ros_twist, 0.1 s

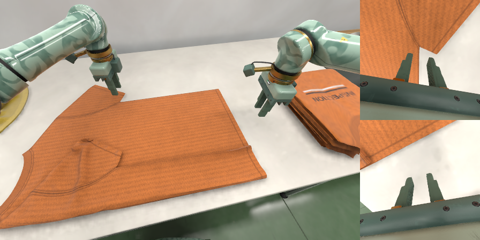R 534 -267 866, -1 1 -100, 100 -1 -1, 28. L 633 235 870, 0 0 -100, 100 -2 0, 30. Base. Head 0 52. Camera 200 0 1236, 61 0 -79, 0 -100 0

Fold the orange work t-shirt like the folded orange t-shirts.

right_twist: {linear: {x: 0.000, y: 0.000, z: 0.000}, angular: {x: 0.00, y: 0.00, z: 0.00}}
right_gripper: {position: 0.028}
left_twist: {linear: {x: 0.000, y: 0.000, z: 0.000}, angular: {x: 0.00, y: 0.00, z: 0.00}}
left_gripper: {position: 0.030}
cmd_vel: {linear: {x: 0.056, y: 0.017}, angular: {z: -0.13}}
head: {pan: 0.00, tilt: 0.00}
